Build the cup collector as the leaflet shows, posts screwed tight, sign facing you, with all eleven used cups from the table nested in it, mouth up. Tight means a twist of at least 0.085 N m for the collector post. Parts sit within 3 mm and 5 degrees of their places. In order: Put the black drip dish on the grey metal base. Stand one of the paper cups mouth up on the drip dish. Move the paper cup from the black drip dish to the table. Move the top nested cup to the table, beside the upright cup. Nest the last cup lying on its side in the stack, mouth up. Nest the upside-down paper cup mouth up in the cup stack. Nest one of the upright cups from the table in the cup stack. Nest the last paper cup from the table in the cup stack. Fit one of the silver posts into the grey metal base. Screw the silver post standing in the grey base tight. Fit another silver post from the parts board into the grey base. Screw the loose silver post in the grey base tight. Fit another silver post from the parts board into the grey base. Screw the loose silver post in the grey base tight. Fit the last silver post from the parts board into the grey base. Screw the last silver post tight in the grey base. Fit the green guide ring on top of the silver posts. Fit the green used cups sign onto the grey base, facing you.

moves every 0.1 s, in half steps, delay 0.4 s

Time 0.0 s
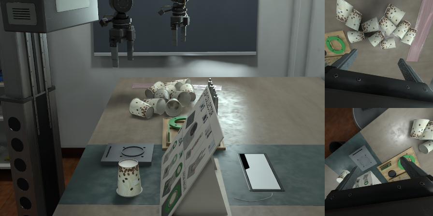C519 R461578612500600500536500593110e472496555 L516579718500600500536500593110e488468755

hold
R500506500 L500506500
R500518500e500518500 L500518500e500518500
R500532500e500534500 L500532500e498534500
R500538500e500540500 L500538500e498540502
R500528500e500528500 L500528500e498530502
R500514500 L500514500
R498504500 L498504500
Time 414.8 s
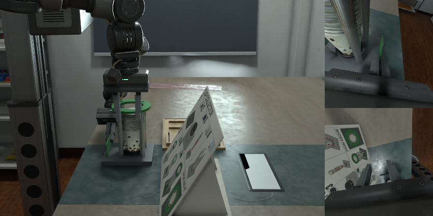C519 R474590496500600500400500503040e420505477 L449640578497558418400500504003e465577693

L500510500
L500512500
L500510500500502500519
L500506500
L500504500500500500500
hold
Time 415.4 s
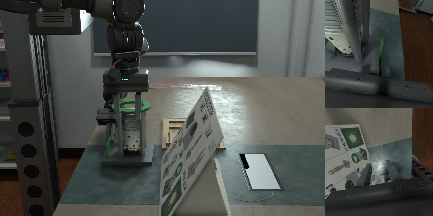C519 R474590496500600500400500503040e420505477 L449642578497558418400500504003e465578692

hold
hold
hold
hold
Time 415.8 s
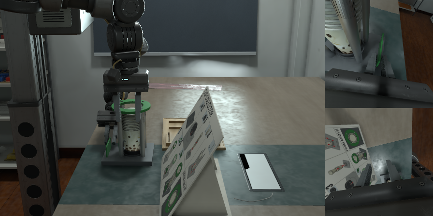C519 R474590496500600500400500503040e420505477 L449643578496558418400500504022e465578692

hold
L501496506
L499490514
L501478527
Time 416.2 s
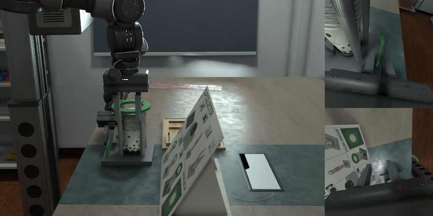C519 R474590496500600500400500503040e420505477 L449643578497558418400500504022e464578692

L502468539
L505454554
L503446564e533472566
L504442562
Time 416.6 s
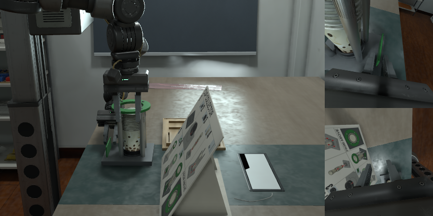C519 R474590496500600500400500503040e420505477 L449642580497558418400500504022e466577695

L501448555
L500462541
L501476525
L500488510
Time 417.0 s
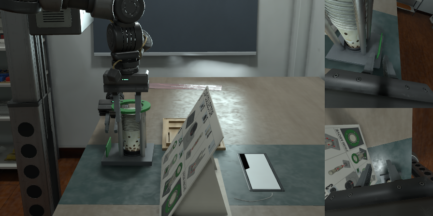C519 R474590496500600500400500503040e420505477 L449632591497558418400500504022e472572708

L501496504
hold
hold
hold
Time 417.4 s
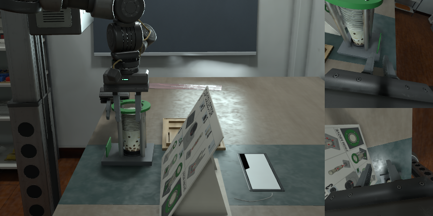C519 R474590496500600500400500503040e420505477 L449625598497558418400500504022e474570714

hold
hold
hold
hold
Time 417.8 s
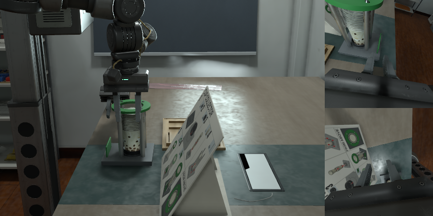C519 R474590496500600500400500503040e420505477 L450625599497558418400500504022e474569714

hold
hold
hold
hold
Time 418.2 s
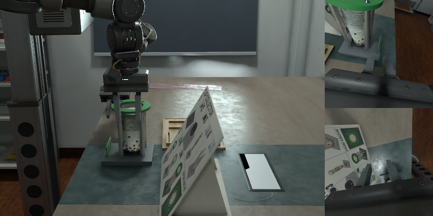C519 R474590496500600500400500503040e420505477 L450625599497558418400500504022e474569714

done
